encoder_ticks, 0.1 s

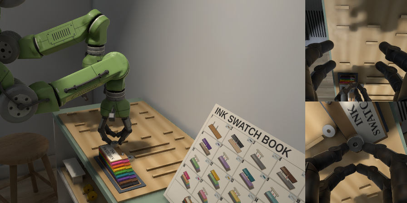R joints -11 -33 54 83 140 126 -3, 395 -118 814, 4 8 -100, -87 49 0, 17, tips 18 -17 147, 18 16 146, -18 6 142, -18 -7 142. L joints -23 -33 75 72 119 150 -38, 396 64 903, 0 0 -100, 100 0 0, 69, tips 18 42 147, 18 -42 147, -18 -42 147, -18 42 147. Torso joints 723. Base. Camera -11 -1059 1368, 46 80 -38, 88 -48 5
1920,1674,2667,2989,3635,3480,2013,17,18,-17,147,18,16,146,-18,6,142,-18,-7,142,1787,1673,2898,2863,3396,3749,1611,69,18,42,147,18,-42,147,-18,-42,147,-18,42,147,723,0,0,2048

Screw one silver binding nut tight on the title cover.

1920,1673,2668,2989,3634,3482,2012,19,18,-17,147,18,17,146,-18,10,142,-18,-10,142,1786,1672,2898,2863,3396,3749,1611,69,18,43,147,18,-42,147,-18,-43,147,-18,42,147,723,0,0,2048
